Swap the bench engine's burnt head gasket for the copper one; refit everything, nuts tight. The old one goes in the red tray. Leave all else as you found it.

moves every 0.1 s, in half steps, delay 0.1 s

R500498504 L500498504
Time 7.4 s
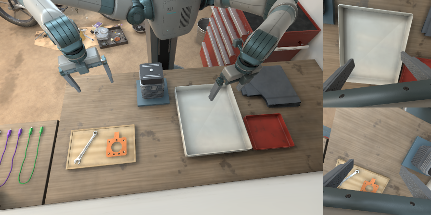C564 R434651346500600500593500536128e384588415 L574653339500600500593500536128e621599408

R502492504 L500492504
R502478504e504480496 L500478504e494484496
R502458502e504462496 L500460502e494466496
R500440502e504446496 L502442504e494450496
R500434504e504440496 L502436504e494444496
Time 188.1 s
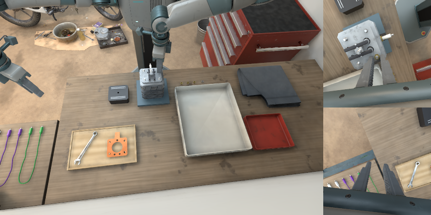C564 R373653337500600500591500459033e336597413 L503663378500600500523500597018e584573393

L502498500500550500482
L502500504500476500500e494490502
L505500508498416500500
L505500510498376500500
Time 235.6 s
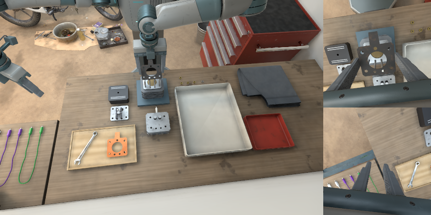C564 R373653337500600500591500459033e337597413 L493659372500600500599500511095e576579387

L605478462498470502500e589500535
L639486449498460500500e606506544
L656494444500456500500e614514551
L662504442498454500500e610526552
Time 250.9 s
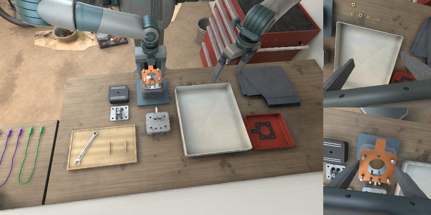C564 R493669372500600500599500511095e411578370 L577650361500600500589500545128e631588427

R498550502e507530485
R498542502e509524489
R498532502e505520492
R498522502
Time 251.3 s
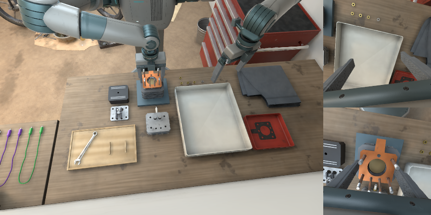C564 R493677372500600500599500510095e412582368 L577650361500600500589500545128e631587427

R498512502
R498506502
hold
hold
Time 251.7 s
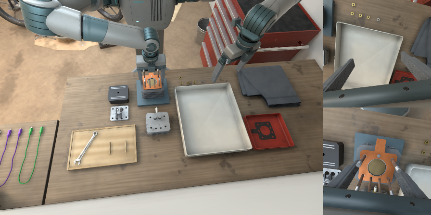C564 R493679372500600500599500511095e413584367 L577650361500600500589500545128e631588427

R496500502500500500516
hold
hold
hold
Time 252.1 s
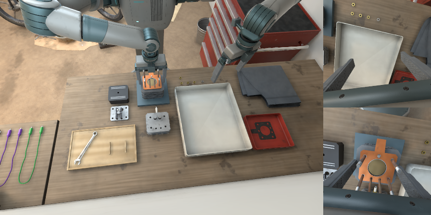C564 R493680372500600500599500510111e413584367 L577650361500600500589500545128e631588427

R498496502
R498484502
R498464502 L496498500
R498428502 L481506493500502500500
R494396500e484448525 L459516483500506500500
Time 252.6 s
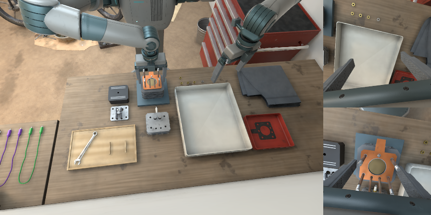C564 R493677372500600500599500511111e412583367 L577650361500600500589500545128e631588427

R478380496500504500500e466440533 L425532466500510500500
R453384490500506500500e443446536 L394544448500514498500
R410416477500512500500e407470537 L371556436500518500500
R373448466500516500460e377496539 L360560430498520500500
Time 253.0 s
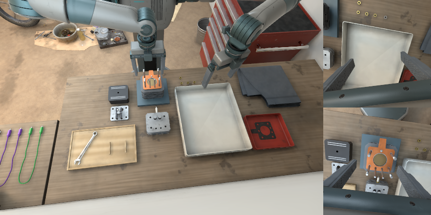C564 R490661371500600500600500509111e407574372 L568654356500600500591500541128e626587419

R346476458500520500460e357516543 L356564431498520500500e393518392
R334488456500520500460e351528549 L356564431498520500500e386522394
R332494457500520500462e354534557 L356564431498520500500e378526397
R330496455500520500500e360538563 L358562431498520500500
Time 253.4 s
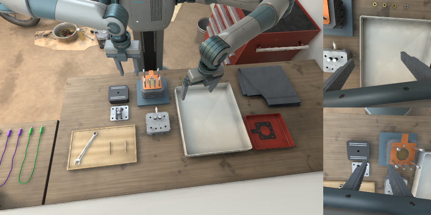C564 R465654363501600500600499498042e385574379 L543666343500600501596499529128e609589401

R330496455500522502500e371542566 L358562431498518500500
R330496455500522502500e381544569 L358564431498518502500
R330496455500522502500e393546570 L360562430498518502500
R330496455500522502500e403546570 L369560434498518502500
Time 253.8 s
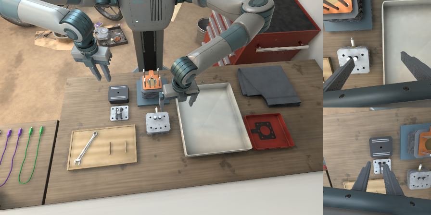C564 R437654356501600500599499486033e363581390 L520676331500600501598499519128e588595386

R332494455500522502500e415544569 L392548446498516500500
R332494455498522502500e427542564 L419536460498512500500
R332494455498522502500e436544559 L454520477
R334492454498522502500e448538552 L481508489
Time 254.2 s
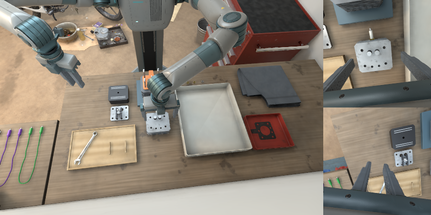C564 R413654349501600501597499476033e347588403 L503684323501600501599499511128e568602377

R336494454498522502500e459532543
R342494456500520502500
R367494464500516504500
R400496472498512504500
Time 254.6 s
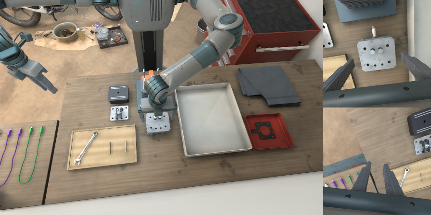C564 R383653340502600500593499463033e338594411 L501685322500600500599500510128e565604377

R443496484498508504500
R473496492 L502498502
R494496498
hold
